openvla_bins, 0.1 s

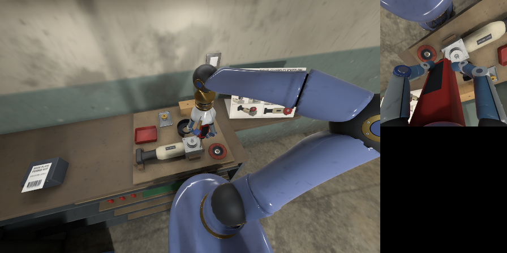R 50 20 592, 3 62 79, -69 -56 46, 39, tips 0 -29 145, 20 12 144, -25 16 146. Base. Head -14 52. Camera 694, 0 -62 -78

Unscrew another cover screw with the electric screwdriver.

123 127 125 128 128 128 43 128 128 128 128 128 128 128 128 128 128 128 128 128 128
